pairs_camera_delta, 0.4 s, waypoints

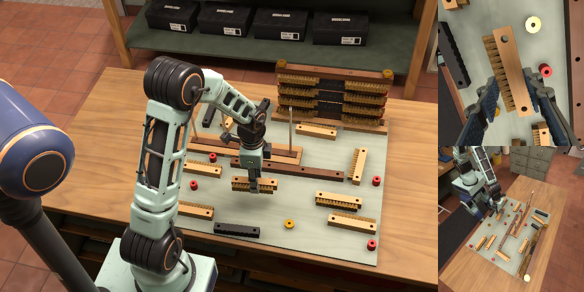R 109 105 1460, 11 64 76, 18 -76 62, 39. Base. Camera 2131, -11 -64 -76

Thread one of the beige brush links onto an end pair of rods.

position x=+18 y=-105 z=-23 rotation rx=-0.1 ry=-0.2 rz=-0.2 grip=-9 | base forward=+0 left=+0 turn_left=+0.0
